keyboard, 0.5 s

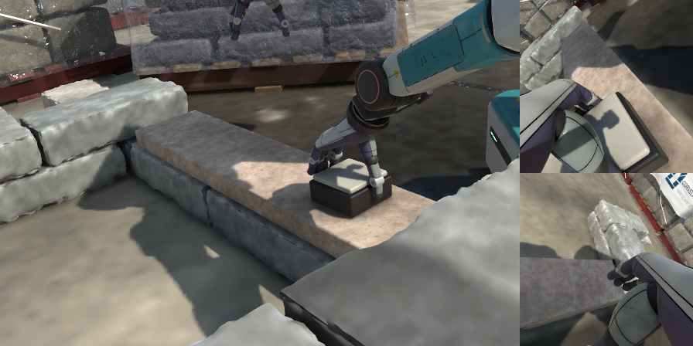R -32 235 1213, 0 100 0, -99 0 15, 93, tips 15 -10 122, 21 103 119, 4 105 123, -13 105 119, -28 101 98. L 101 429 844, 1 100 1, 60 0 -80, 93, tips 15 11 122, 21 -102 120, 4 -99 123, -12 -101 120, -28 -99 100. Camera 607, -6 42 90, 99 13 0

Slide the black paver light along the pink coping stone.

L> d5 r35 s5 x12 index 0 -1 0 little 0 -2 -1
